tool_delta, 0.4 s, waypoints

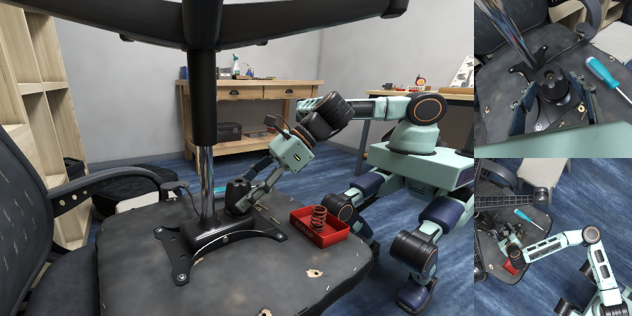R 13 261 485, -72 69 -8, -13 -1 99, 77. Base. Camera 886, 0 33 94, 100 0 0

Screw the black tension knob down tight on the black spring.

R499504501544497456500 B500500500
